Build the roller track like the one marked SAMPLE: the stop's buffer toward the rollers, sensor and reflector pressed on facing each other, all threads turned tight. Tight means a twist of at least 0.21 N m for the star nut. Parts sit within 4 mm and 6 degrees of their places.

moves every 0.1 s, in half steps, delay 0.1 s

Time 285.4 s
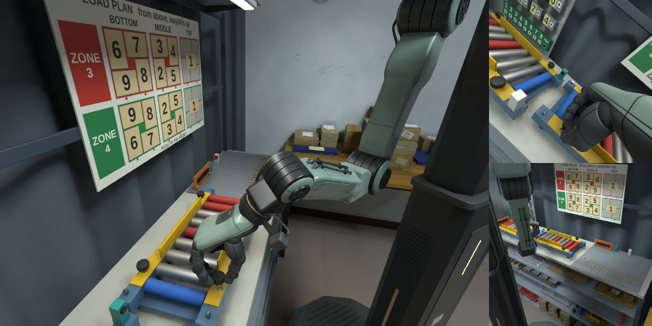C524 R486604338501600500401501512019t520536649i531574650m508575650r487552567e581569392

R500510500
R500510500
R500510500
R502510501
R500506500
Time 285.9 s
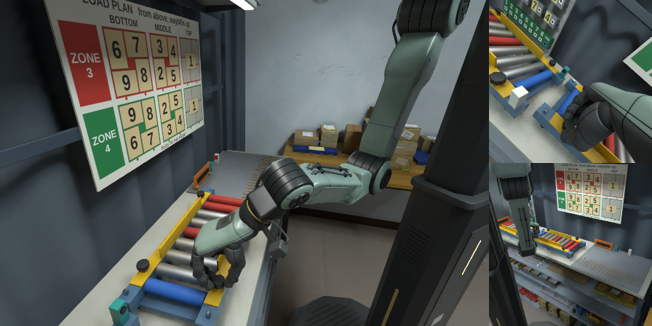C524 R486607338500600501401500512019t520536649i531574650m508574650r487552567e581569392

R500504500
hold
hold
R500500500
hold
hold
hold
R500500500
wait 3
R499502502t500509498i499496499m500496499
R498504499t500503499i500499499m500498499
R496504481t500499500i500501500m500501500
R498504463498500499500
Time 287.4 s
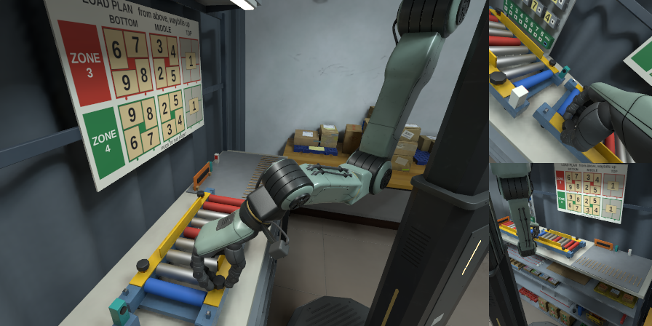C524 R486607338500600501401500512019t519536649i531574650m508574650r487552567e581569392

R511502476t501500500i500502501
R524502506t501499500i500502500m500499499
R526502534t500498500i500503500m500499499
R518502550500500500500
R500504548m499491497
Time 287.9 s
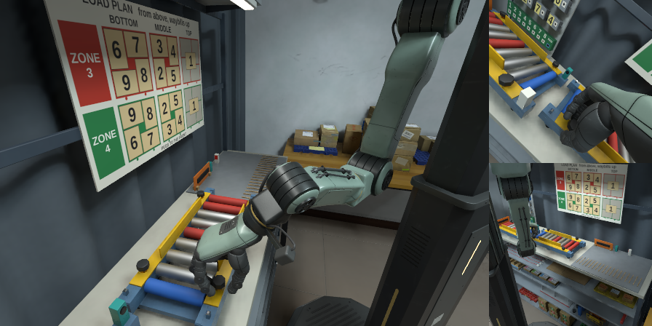C524 R488607336500600500401500511028t520534649i531576650m509586652r487552567e583570393

R486506536i498493499m499493498
R475504510i498491498m500499500
R469500485
R477500466i500501500m500502501r500498505
R492500454m500502500r500499506
